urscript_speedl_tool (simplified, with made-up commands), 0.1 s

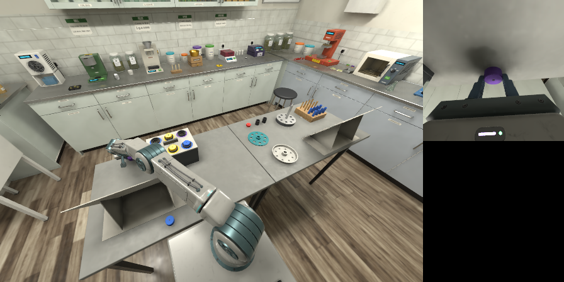R -548 749 599, -18 89 42, -91 1 -41, 40. Base. Camera 1623, 0 71 71, 100 0 0

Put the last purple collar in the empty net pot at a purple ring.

speedl(in_tool([-0.038, -0.006, -0.078, 0.00, 0.00, 0.00]), a=5)
rq_move(177)
set_base([0.000, 0.000, 0.00])
